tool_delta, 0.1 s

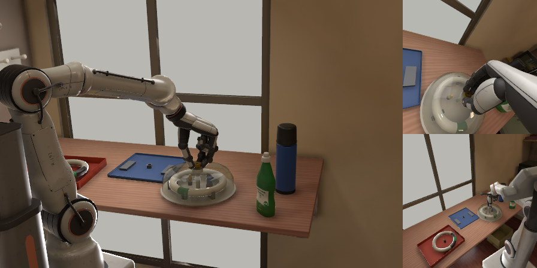R -31 564 1415, 0 100 1, 86 0 51, 14, tips 21 45 176, 34 80 178, 9 82 177, -15 61 80, -31 60 72. Base. Camera 1433, -1 31 95, 100 3 0

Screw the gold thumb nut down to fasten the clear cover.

R498500502500498527486t502520494i498488496m499490495r500500500l501500500 B500500500
